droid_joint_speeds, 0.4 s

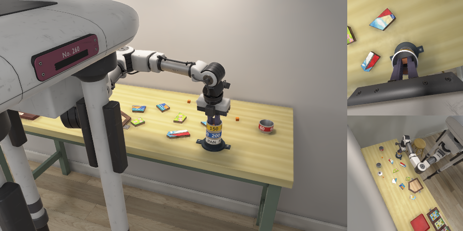R joints -16 94 88 119 -83 -91 83, 595 -297 95, 20 -2 -98, -10 -100 0, 13. Torso joints 606. Base. Camera -331 -491 663, 81 31 -49, 35 -94 -1

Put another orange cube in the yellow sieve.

[0.00, -0.03, 0.02, -0.01, 0.00, 0.01, 0.01, 0.92, 0.002, 0.000, 0.000, 0.000]
